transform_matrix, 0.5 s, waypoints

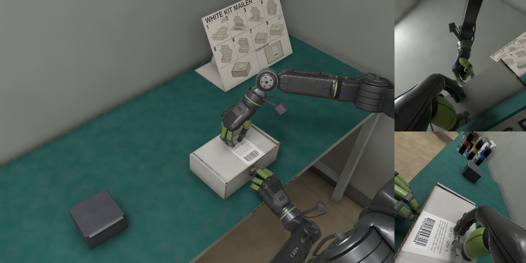R 575 -14 94, 0 -1 -100, 16 99 -1, 15, tips 15 32 124, 24 62 125, 7 62 125, -10 40 66, -22 39 59. L 453 5 39, 91 -1 -42, -42 -1 -91, 24, tips 15 -27 124, 24 -66 125, 6 -66 125, -10 -40 66, -21 -39 60. Base. Camera -11 595 989, 55 -43 -71, -61 -79 0
right matrix: -0.988 0.157 -0.001 0.575 0.157 0.987 -0.008 -0.014 -0.001 -0.008 -1.000 0.094; gripper: 0.015; thumb: 0.015 0.032 0.124; index: 0.024 0.062 0.125; middle: 0.007 0.062 0.125; ring: -0.010 0.040 0.066; little: -0.022 0.039 0.059
left matrix: -0.003 -0.418 0.908 0.453 -1.000 -0.012 -0.009 0.005 0.015 -0.908 -0.418 0.039; gripper: 0.024; thumb: 0.015 -0.027 0.124; index: 0.024 -0.066 0.125; middle: 0.006 -0.066 0.125; ring: -0.010 -0.040 0.066; little: -0.021 -0.039 0.060
base: 0.000 0.000 0.000

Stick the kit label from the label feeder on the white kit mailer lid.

right matrix: -0.986 0.165 0.000 0.581 0.165 0.986 -0.007 -0.013 -0.001 -0.007 -1.000 0.092; gripper: 0.016; index: 0.024 0.062 0.126; middle: 0.006 0.062 0.125; little: -0.021 0.039 0.059
left matrix: -0.003 -0.418 0.908 0.453 -1.000 -0.012 -0.009 0.005 0.014 -0.908 -0.418 0.039; index: 0.024 -0.067 0.125
